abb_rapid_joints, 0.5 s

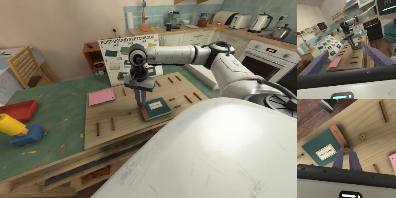R joints 84 62 -82 116 -92 93 -64, 405 -276 58, 0 0 -100, 88 47 0, 17. L joints 31 45 -4 91 132 -91 103, 439 196 251, -4 -100 -7, -96 6 -27, 128. Torso joints 351. Base. Head -45 46. Camera 127 -56 461, 49 -49 -72, -70 -71 0
T_ROB_R: MoveAbsJ [83.8,62.0,-82.2,116.1,-91.7,93.4,-64.3], vmax, fine, tool0;
T_ROB_R: g_MoveTo 16.6;
T_ROB_L: MoveAbsJ [31.1,44.5,-3.8,91.3,132.3,-90.5,103.4], vmax, fine, tool0;
T_ROB_L: g_MoveTo 128.0;
Set_torso [350.6];
Set_base [0.0,0.0,0.0];
Set_head [-44.6,46.1];

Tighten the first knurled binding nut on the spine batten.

T_ROB_R: MoveAbsJ [82.0,61.9,-80.7,116.1,-92.5,93.8,-0.8], vmax, fine, tool0;
T_ROB_R: g_MoveTo 0.0;
T_ROB_L: MoveAbsJ [30.7,44.4,-3.8,91.2,132.2,-90.6,103.0], vmax, fine, tool0;
Set_torso [353.4];
Set_head [-44.5,46.1];
